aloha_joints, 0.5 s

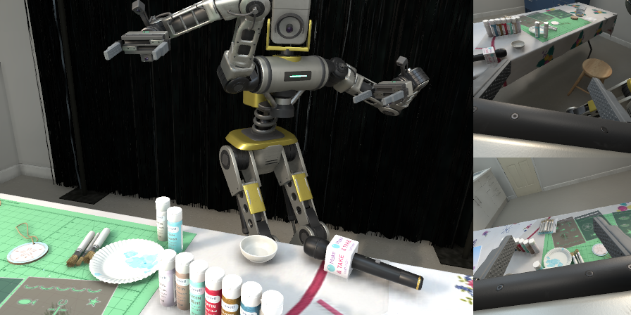R joints 138 6 68 132 117 94 -110, 206 -588 419, 77 -59 -25, -62 -78 -4, 110. L joints 32 59 -19 124 -52 63 -55, 344 108 288, -2 -96 -27, -99 6 -14, 110. Torso joints 324. Camera 1096 -808 481, -81 47 -34, 49 87 3
[0.564, 1.032, -0.328, 2.166, -0.901, 1.098, -0.957, 1.00, 2.406, 0.104, 1.190, 2.297, 2.042, 1.648, -1.926, 1.00, 0.324]

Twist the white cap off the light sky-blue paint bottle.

[0.734, 1.105, -0.585, 2.171, -0.849, 0.942, -1.009, 0.57, 2.350, 0.083, 1.222, 2.287, 2.021, 1.604, -1.880, 0.59, 0.323]
